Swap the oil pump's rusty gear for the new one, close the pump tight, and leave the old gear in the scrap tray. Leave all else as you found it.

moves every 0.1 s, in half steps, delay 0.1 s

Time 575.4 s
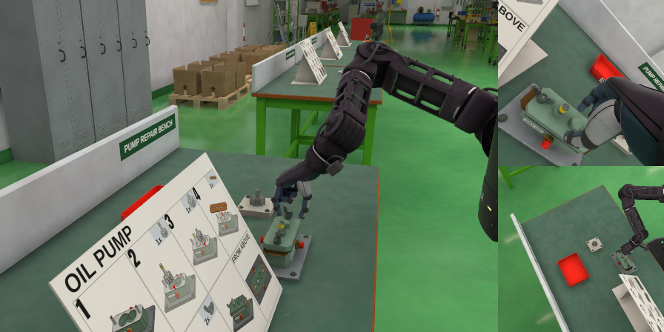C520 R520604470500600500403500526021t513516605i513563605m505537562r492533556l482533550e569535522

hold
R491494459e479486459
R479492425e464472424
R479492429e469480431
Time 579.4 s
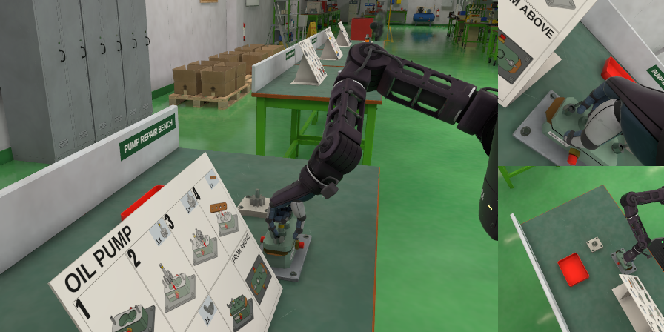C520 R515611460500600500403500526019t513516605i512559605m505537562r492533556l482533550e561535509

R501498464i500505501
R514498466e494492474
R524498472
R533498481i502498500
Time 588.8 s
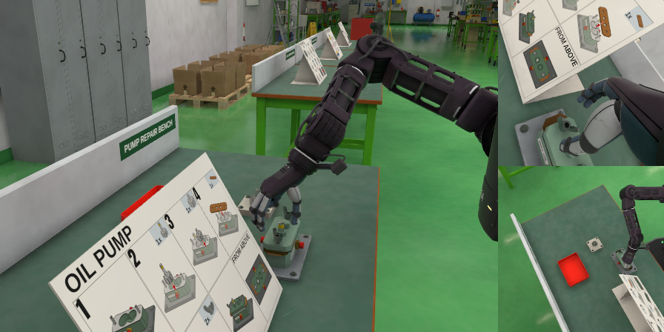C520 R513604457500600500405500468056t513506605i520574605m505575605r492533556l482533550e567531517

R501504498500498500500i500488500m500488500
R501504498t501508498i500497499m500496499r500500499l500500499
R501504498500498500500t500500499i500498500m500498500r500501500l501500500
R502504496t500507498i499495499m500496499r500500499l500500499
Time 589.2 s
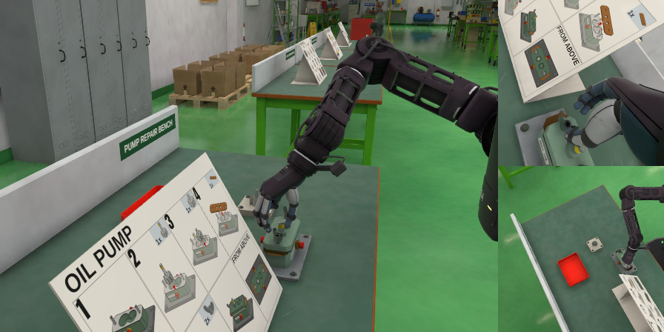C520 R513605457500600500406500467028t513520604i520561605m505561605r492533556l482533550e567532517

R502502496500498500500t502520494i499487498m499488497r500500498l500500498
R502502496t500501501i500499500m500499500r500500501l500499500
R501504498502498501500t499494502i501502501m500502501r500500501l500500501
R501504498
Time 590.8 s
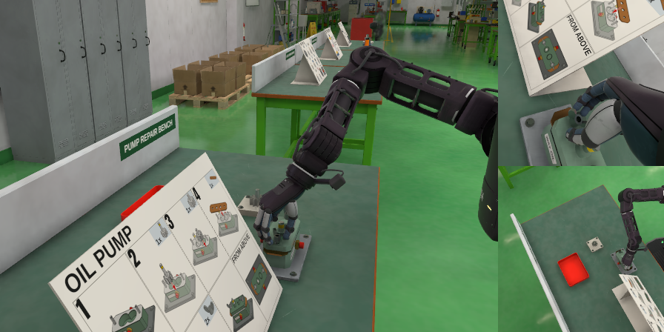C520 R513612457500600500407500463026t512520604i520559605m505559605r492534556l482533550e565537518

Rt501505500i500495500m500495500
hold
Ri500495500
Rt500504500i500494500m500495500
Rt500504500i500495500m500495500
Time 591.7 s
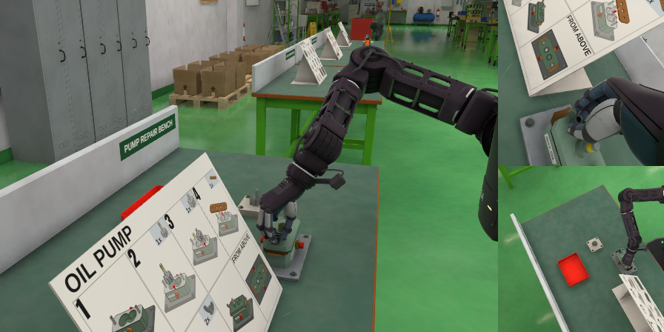C520 R513612457500600500407500463010t513526605i521549606m505550606r492534556l482533550e565537518

Rt501510497i499497498m500497498r500500497l501500498
Rt501508498
Rl501500498
R501496498t501506498r500500498l500500498
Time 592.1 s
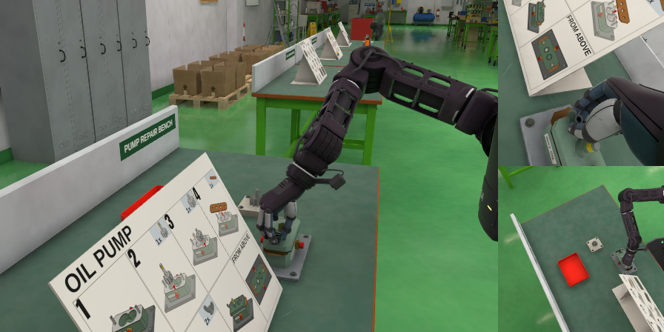C520 R513612457500600500407500463009t513528604i520549605m505550605r492534553l482533549e565537518

R501486498r500500498l500500498
R502478496r500500498l500500498
R502476496
R501480498
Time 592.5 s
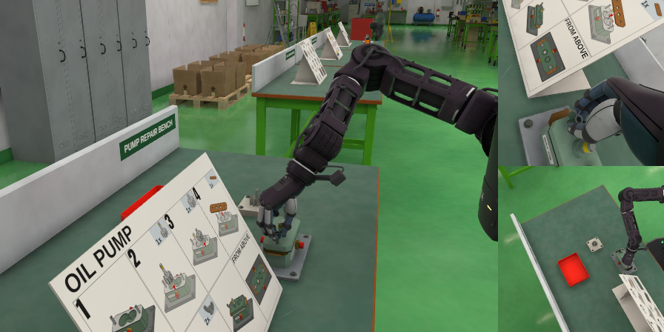C520 R513609457500600500407500463009t513528604i520548605m505550605r492533551l482533546e566536518

R501488498r500501499l500501499e503486495
R501496498500498500500
hold
hold
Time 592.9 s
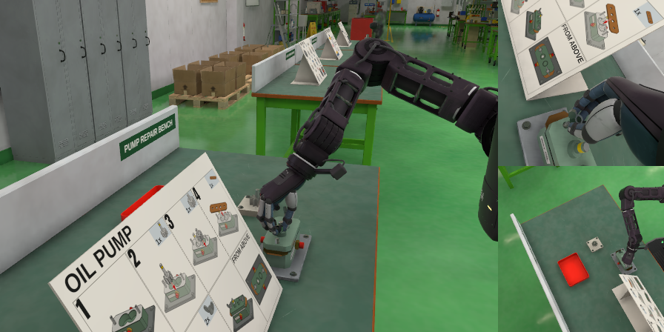C520 R513607457500600500407500463009t513528604i520548605m505550605r492534550l482534545e567533518

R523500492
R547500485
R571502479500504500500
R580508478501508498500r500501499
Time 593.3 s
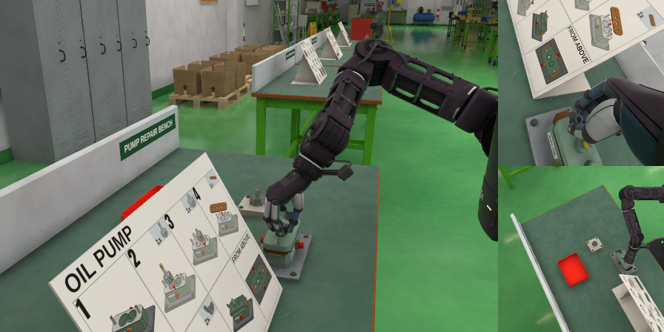C520 R517607456500600500407500462009t513528604i520548605m505550605r492534550l482534545e568533519

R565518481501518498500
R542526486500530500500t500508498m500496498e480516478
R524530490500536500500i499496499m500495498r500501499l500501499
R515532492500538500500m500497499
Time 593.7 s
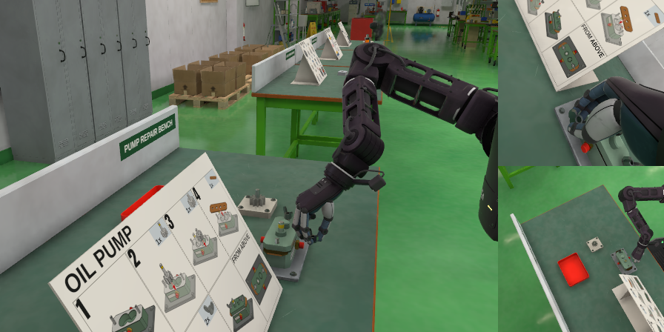C520 R531611453500600500402500479003t513532603i520546605m505548604r492535549l482534545e565537517

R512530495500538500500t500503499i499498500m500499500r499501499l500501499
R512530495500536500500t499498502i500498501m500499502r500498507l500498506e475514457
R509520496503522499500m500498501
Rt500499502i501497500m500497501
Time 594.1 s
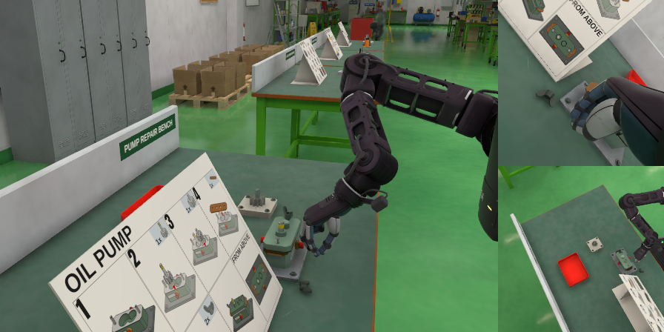C520 R533617452500600499400500503000t513535603i519545605m505546604r492535549l482534545e561541511

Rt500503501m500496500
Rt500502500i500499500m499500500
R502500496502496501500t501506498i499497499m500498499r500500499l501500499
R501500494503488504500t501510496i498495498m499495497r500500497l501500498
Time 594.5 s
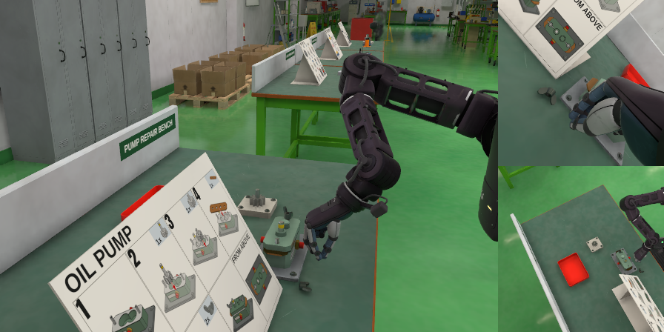C520 R534618452500600500400500507000t512534605i520543605m505543605r492534556l482533550e560540509

R500502491506480506500t501508497m500495498
R500502491509472509500t500504499i499497499m500498499l501500498
R501502489510468510500r500500498l500500498
R501502489510466510500
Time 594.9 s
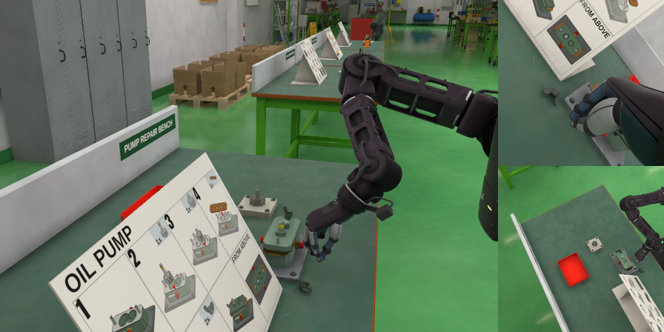C520 R534619451496600504400496493000t512536604i519542605m505542605r492534553l483533548e560540509

R502502488510466510500t501504499r500501498l500501499e500492491
R501502489510468510500l500501499
R501504489510466510500
R501502489510466510500
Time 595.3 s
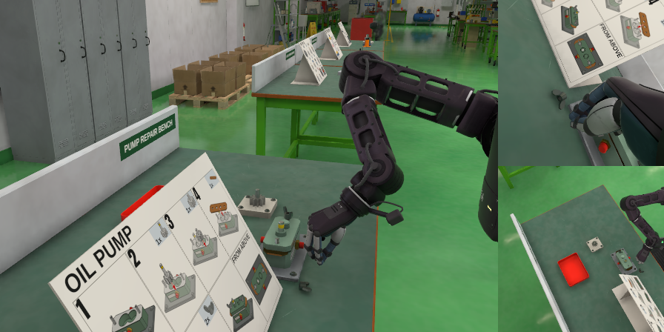C520 R533619449486599510406490468000t512535604i520542605m505542605r492534551l482533546e560539508

R501502489510468510500
R501502489510468510500
R501504489510466510500e501492498
R501504489510466510500e501498503
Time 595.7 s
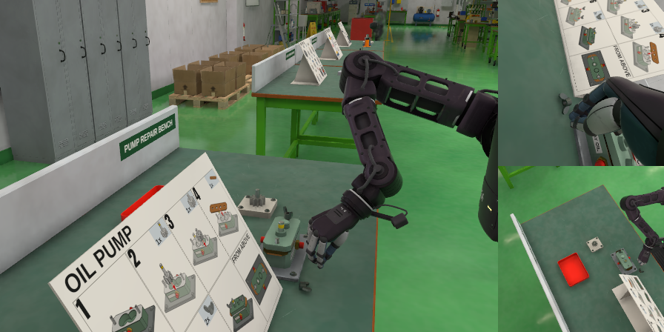C520 R533620447476596513418487445000t512535604i520542605m505542605r492535551l482534546e560539509

R503504490510468510500e502512513
R503502490510468510500e503514515
R501502489510466510500e504510514
R501504489510466510500e504514518
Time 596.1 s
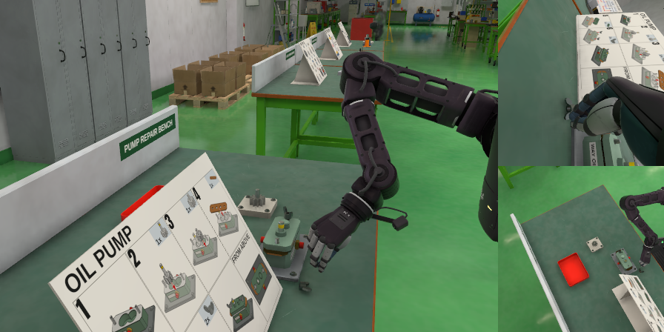C520 R533620445465593513435486425000t512535604i520542605m505542605r492535551l482534546e560540510

R501504489510466510500e504510514
R500502491510466510500
R500502491510468510500
R500504491510468510500
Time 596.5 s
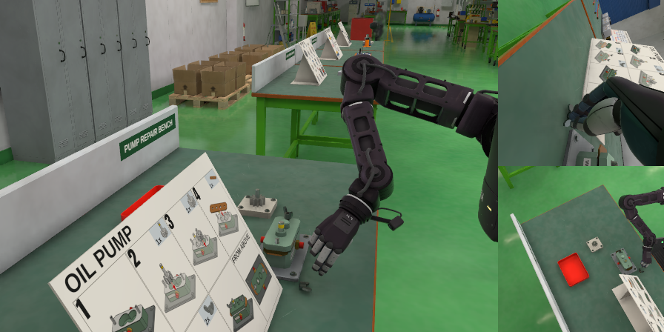C520 R533621443455589510458489410000t512535604i520542605m505542605r492535551l482534546e561541512

R501504489511466508500
R501502489511466508500
R502502492510468510500
R502504492510470510500
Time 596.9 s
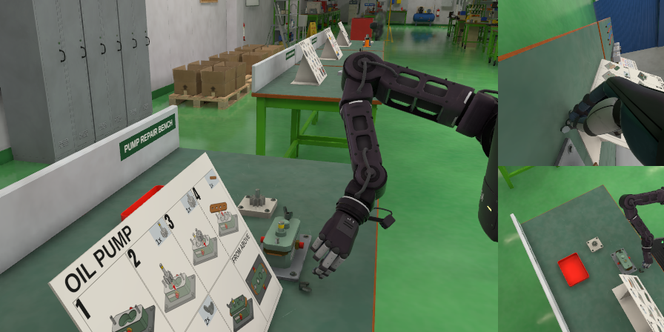C520 R532622441447585505482495402000t512535604i520542605m505542605r492535551l482534546e561540512

R499502493508476507500
R500502496506482506500
R502500496503490504500
hold
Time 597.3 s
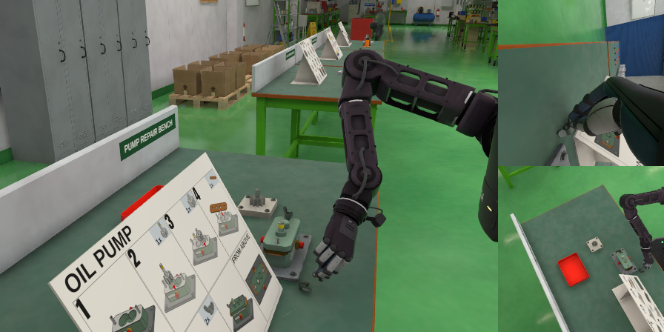C520 R532622440441581499501500400000t512535604i520542605m505542605r492535551l482534546e561539511

R499500497
hold
hold
Rt500501500i500502501m500497499
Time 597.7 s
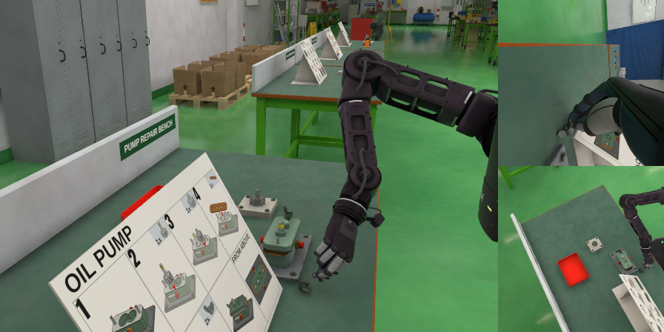C520 R532622440441581499502500400000t512535605i520542605m505542605r492535551l482534546e561539511

Rt500489502i502515503m499492491r499500501
Rt500476503i500531503m498489477r500500502l500500501
Rt499467501i495539499m499493465l500499502
Rt500465497i494534496m501501468r500500502l500499502
Rt501475496i494520496m501504482l500499502
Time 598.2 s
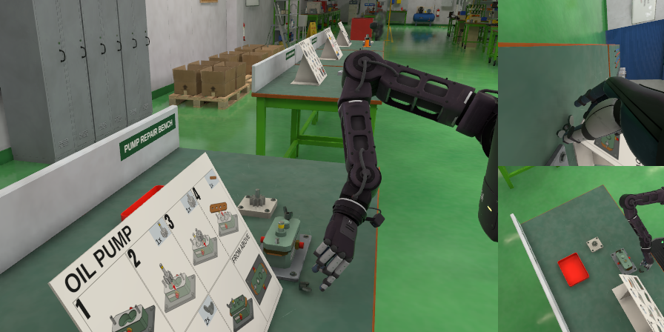C520 R532622440441581499502500400031t512510607i518575608m504532576r492534552l482533547e561539511

Rt501485497i496509497r500500502
Rt500493498m500502497r500500502l500500502
hold
Rt500505500i500496501r500499501
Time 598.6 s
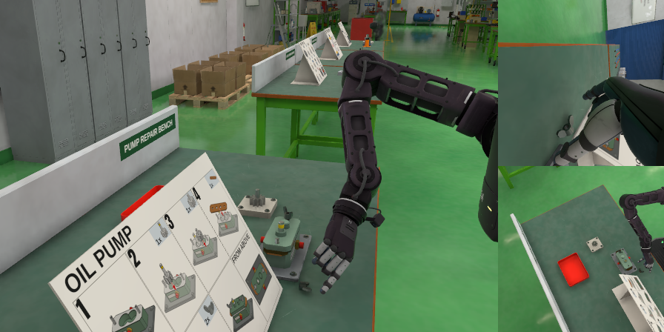C520 R532622440441581499502500400060t513490603i513588604m505537563r492534555l482533550e561539511

R498504499498498499500t500511498i499489497
R496508498497496501500t500515492i500489495
R494508499496496500500t500514488i500487487
R494508499496496500500t500509495i500495498
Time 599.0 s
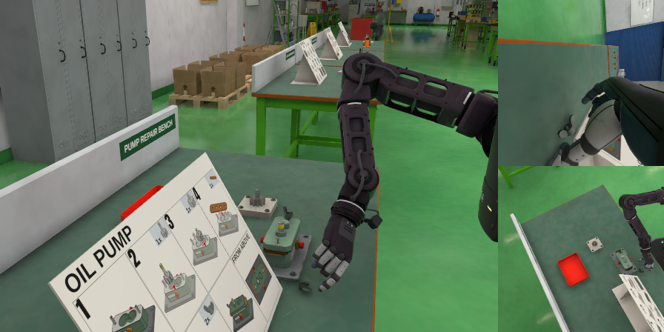C520 R531623440441581496504498400038t513505597i513574599m505537562r492533555l482533550e561542513

R494510499496496500500t500505500i500494499m501500498r500500498l501500498
R494510499496496500500t500501496i500498495m501500500r500501500l501500500
R495508497496494500500t500501498i500498497
R495508497496496500500t500503497i501497498m500500498r500501499l500501499
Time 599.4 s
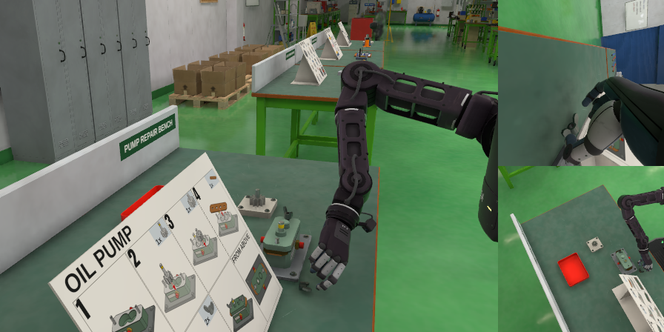C520 R529625440442581491508495400030t513510593i513569594m506537562r492534555l483533550e562546516

R496510498496496500500t500499498i500501498m500500501r500500501l500500501
R494508499496496500500t500501498i500499498m499500500l500500501
R496504498t500498498i500502497m500500502
Rt500501499i500499500m499500500r499500500l500500499
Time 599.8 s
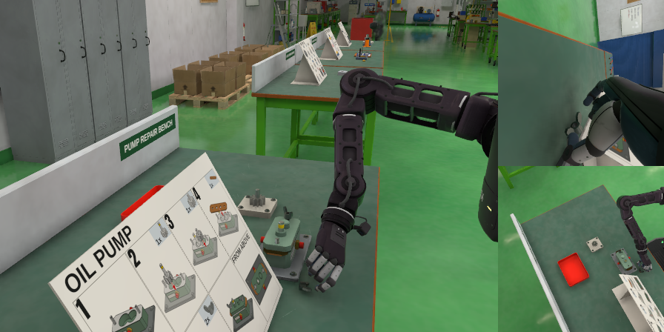C520 R528627440442580487510492401030t513511592i513569593m505537562r492534556l482533550e562550518

R501500498t500499500i500501499m500500501l500500499
Rl500500499
Rl500500501
R496502498t500499500
R490506497
R488508496
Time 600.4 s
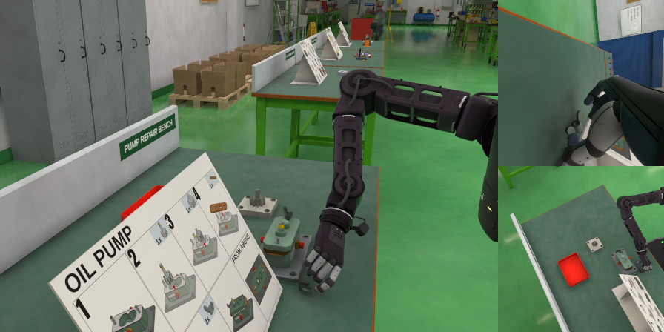C520 R528628440442580487510492401031t513510591i513570592m505537563r491534555l482533550e562551518

R491506495
R495506497
R499508497
hold
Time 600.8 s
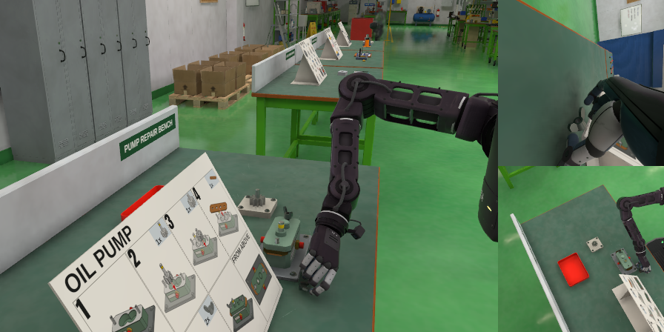C520 R526629439442581487510492401031t513509591i513570592m505537563r491534555l482533550e562552518

hold
hold
R501500498497500501500
R501502498496498500500
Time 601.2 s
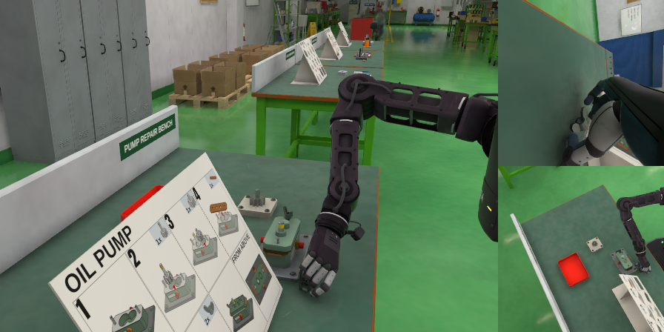C520 R526630439442580487510491401031t513509591i513570592m505537563r491534555l482533550e562553518

R500502500496496500500t499500500
R498504499496496500500
R499504497496496500500
R499504497496496500500t501499500
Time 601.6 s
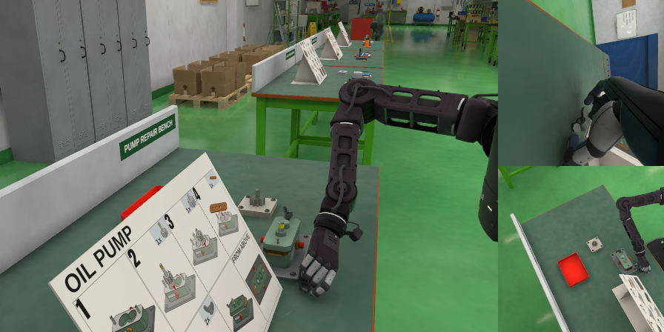C520 R526630439443580483513488402031t511510591i513570592m505537563r491534555l482533550e563556520

hold
hold
Rt502502500i500495500
Rt502504500
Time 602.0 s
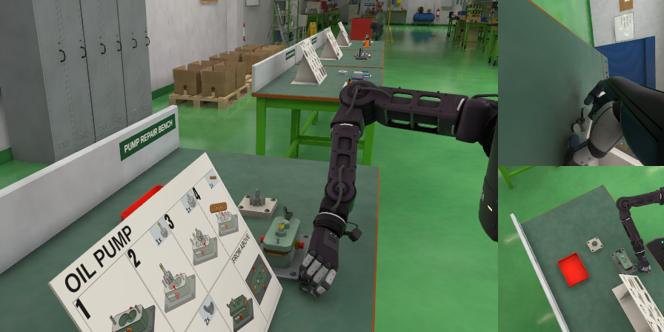C520 R526630439443580481514487402031t511509591i513570592m505537563r491534555l482533550e563558521

Ri500495500
Rt503506500i501495500
R499504497i501495500
Rt502505500i501495500
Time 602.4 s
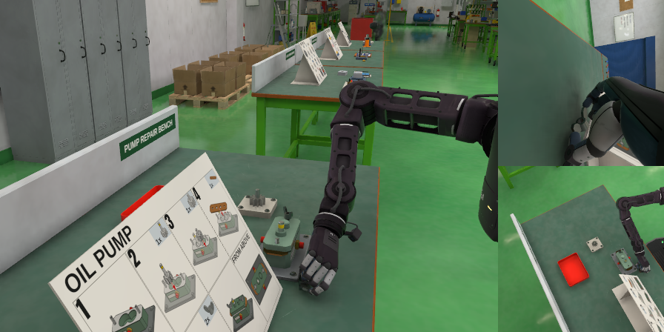C520 R526630439443580481514487402023t512514591i514562592m505537563r491534555l482533550e563558521

Rt502502500i500499500
Rt501500500i500497499m500500499l500500499
Rt501502500i500495498m500500497r500500497l500500498
Rl501500498
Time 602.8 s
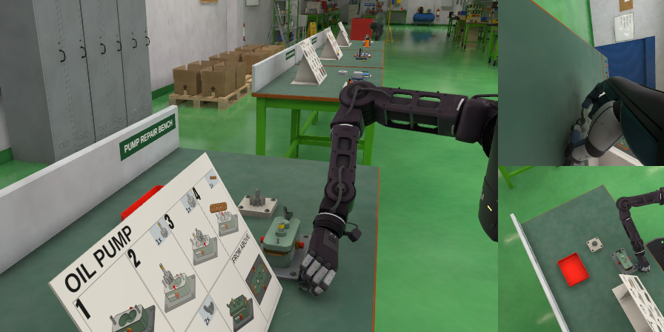C520 R526630439443580481514486402022t512514590i514561592m505537562r491534555l482533550e563558521

Rt501504500i501495499m500500497l501500498
R499498497i501495499m500500497r500500498l501501498
R499490497r500500498
R500486496t501503499m500500497r500500498l500500498
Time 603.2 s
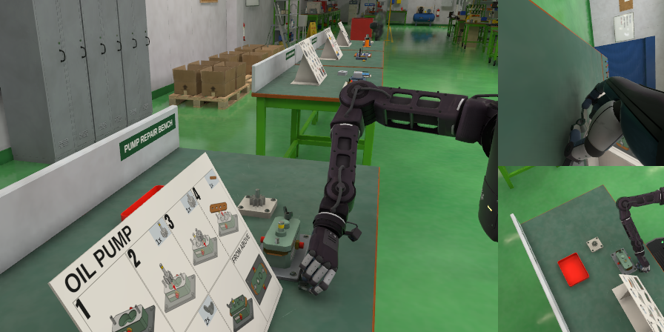C520 R526630439443580481514486402021t513515591i514561592m505537558r491534552l482533547e563558521

R502484496t500502498i500497499r500501498l500500498
R501484498
R501484498t499502499
R501490498m500500501
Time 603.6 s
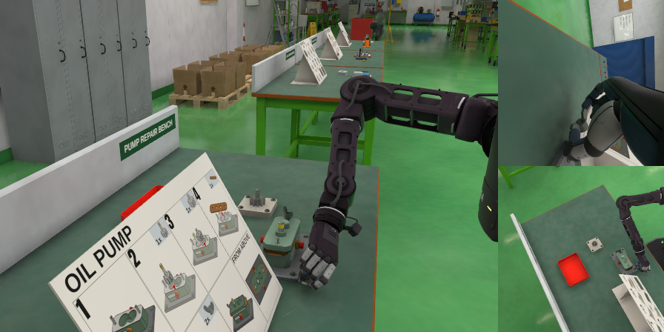C520 R526626439443580481514486402021t514515591i514561592m505537556r491535550l482534545e564555521

hold
hold
R521494503
R544490508498500499500
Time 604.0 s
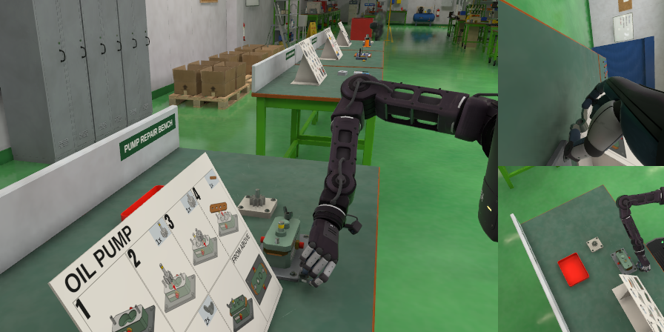C520 R526625439443580481514486402021t513515591i514561592m505537557r491535550l482534545e564554521

R558488511500502491500
R560488512502504480500e511462506
R539492508502506471500e503456495
R517498502500506466500
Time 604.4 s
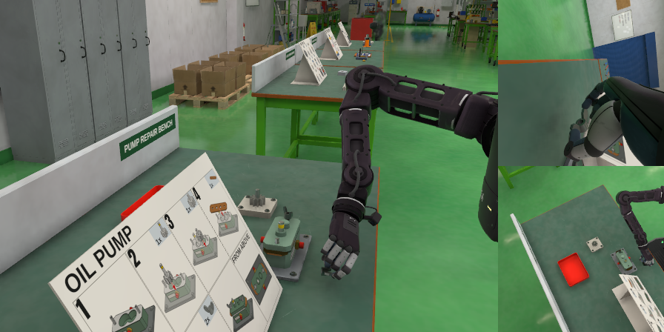C520 R538623442453586482509485402021t513515591i514561592m505537557r491535550l482534545e567547524

R506500501501506464500
R504500502501508464500
R504500502501508464500
R504500500501508464500
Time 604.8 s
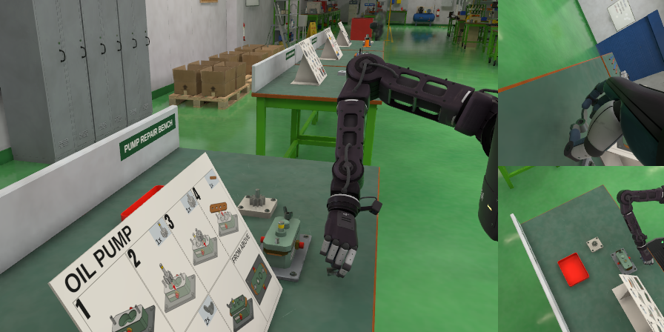C520 R540624443473595484501484401021t513515591i514561592m505537557r491535550l482534545e566542521

R504500500501508464500
R504500502503506465500
R504502502503506465500
R504502500501508464500
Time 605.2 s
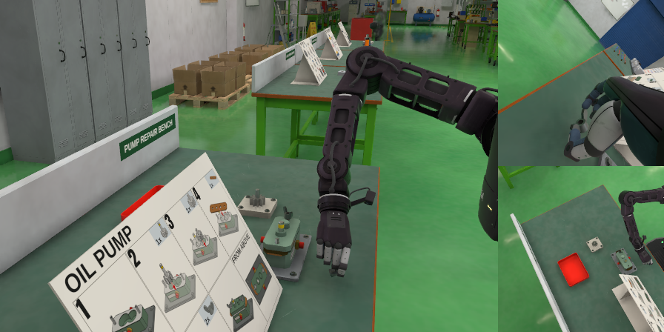C520 R542624444499599486492486401021t513515591i514561592m505537557r491535550l482534545e564537515

R504502500501508464500
R505502503501506464500
R505502503501506464500e490512485
R504502502500508466500
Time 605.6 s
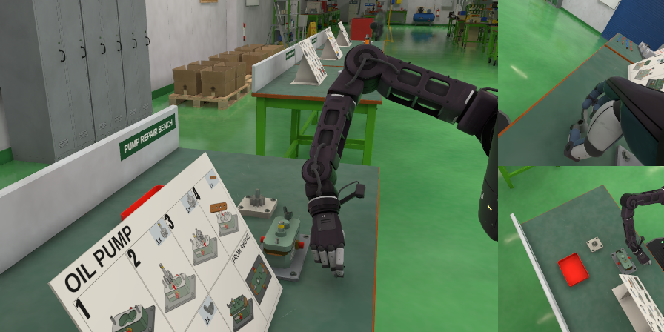C520 R543624445525596486483490402021t513515591i514561592m505537557r491535550l482534545e561536509

R505504503502508467500e490520493
R506504501501506469500
R504504500502504476500e494522499
R503502499501504485500
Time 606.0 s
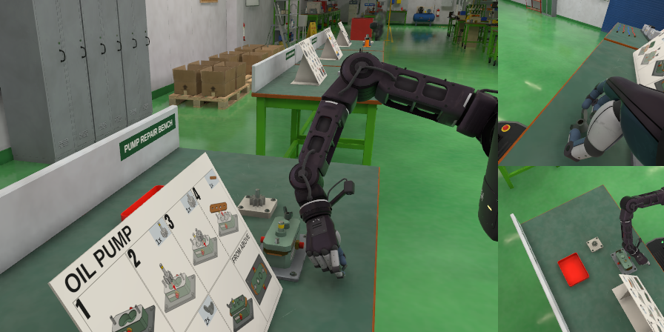C520 R545625445546587484476495403021t513515591i514561592m505537557r491535550l482534545e559540508

R503500499500502491500
hold
hold
hold
hold
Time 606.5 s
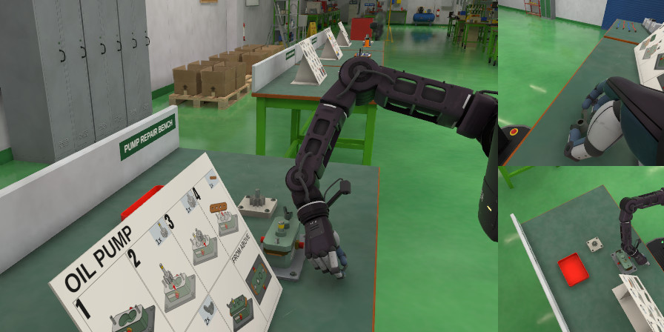C520 R545625446551585484475497403021t513515591i514561592m505537557r491535550l482534545e559542508

R503500499
hold
hold
R501500498
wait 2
R501504498
R501508498e500514509
R501506498
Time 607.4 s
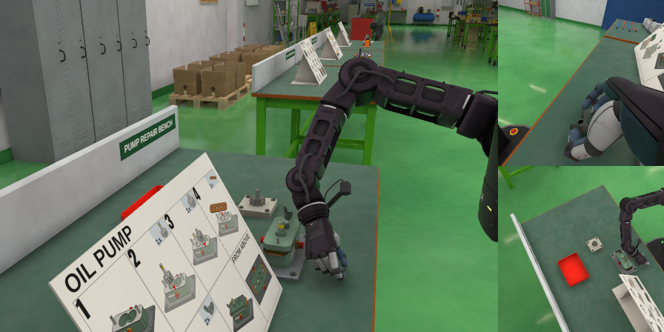C520 R545626446551585484475497403021t513515591i514561592m505537557r491535550l482534545e559543508

hold
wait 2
Rt499501500i500498500
Rt499500500i500499500
Rt500498500i500502500
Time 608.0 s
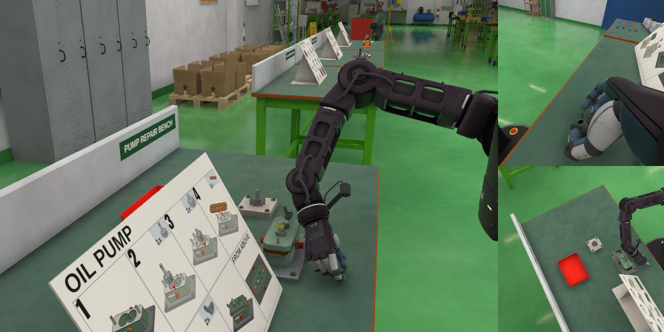C520 R545627446551585484475497403021t513515591i514561592m505537557r491535550l482534545e559544509

Rt499496500i499505500
Rt500492501i499509500m500500501r500500501l500500501
Rt500494500m500500503r500500502
Rt501497500m500500504
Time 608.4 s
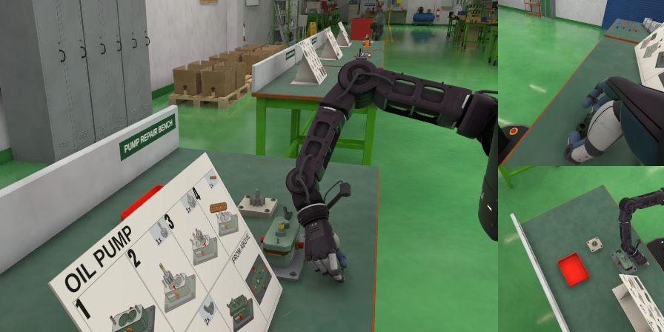C520 R545626446551585484475497403027t512511592i513565592m505537557r491535550l482534545e559544509

Rm500500504l500500501
R502492496r500500502l500500501
R504478497501500503500l500500501e508488511
R503474499504500509500l500500501e513482518
